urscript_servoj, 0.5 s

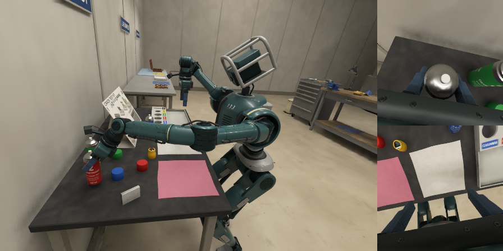R joints 133 36 -95 110 -50 97 -105, 335 -112 277, 0 0 -100, 0 -100 0, 110. L joints 97 26 -103 57 -102 51 -143, 740 222 106, 64 0 -77, -1 -100 0, 51. Torso joints 283. Base. Camera 484 832 541, -18 -90 -40, -98 16 8
servoj([2.3175, 0.6280, -1.6560, 1.9233, -0.8803, 1.6934, -1.8272]) # right
rq_move(0) # right
servoj([1.6932, 0.4622, -1.8022, 0.9861, -1.7833, 0.8955, -2.4888]) # left
rq_move(137) # left
set_torso([0.283])
set_base([0.000, 0.000, 0.0000])

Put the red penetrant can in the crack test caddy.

servoj([1.8666, 0.5497, -1.7904, 1.3324, -1.8191, 1.0732, -2.2826]) # left
rq_move(160) # left
